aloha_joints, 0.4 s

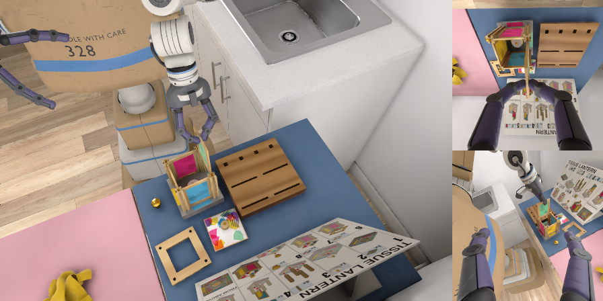R joints 99 47 -42 133 -65 28 -135, 273 -69 428, 8 82 -56, 94 -25 -23, 126, tips 0 -74 146, 0 74 147. L joints 138 20 -115 124 -66 14 114, 382 180 259, 33 4 -94, -22 98 -3, 0, tips 0 8 145, 0 -8 146. Torso joints 519. Base. Camera 800 174 872, -51 8 -85, 22 98 -4
[2.410, 0.342, -2.003, 2.167, -1.152, 0.240, 1.988, 0.00, 0.000, 0.008, 0.145, 0.000, -0.008, 0.146, 1.733, 0.813, -0.741, 2.321, -1.127, 0.487, -2.348, 1.00, 0.000, -0.074, 0.146, 0.000, 0.074, 0.147, 0.519, 0.000, 0.000, 0.000]

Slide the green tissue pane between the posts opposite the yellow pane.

[2.272, 0.313, -2.053, 2.202, -1.127, 0.063, 2.038, 0.00, 0.000, -0.004, 0.139, 0.000, 0.010, 0.137, 1.733, 0.813, -0.742, 2.320, -1.127, 0.486, -2.349, 1.00, 0.000, -0.074, 0.146, 0.000, 0.074, 0.147, 0.519, 0.000, 0.000, 0.000]
